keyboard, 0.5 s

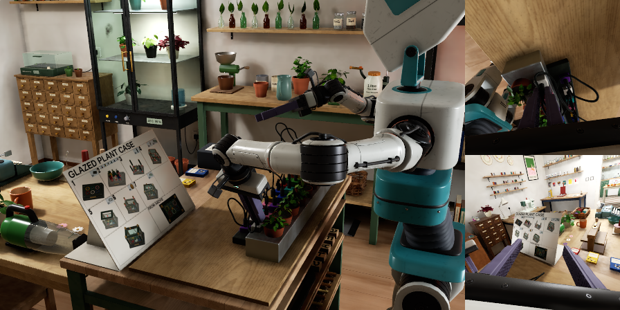R 86 414 1543, -94 25 -24, -16 32 93, 90. L 52 605 1208, 28 88 39, -80 -1 60, 12. Base. Camera 721, -1 33 94, 100 3 0

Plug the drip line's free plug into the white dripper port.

L> r5 z15
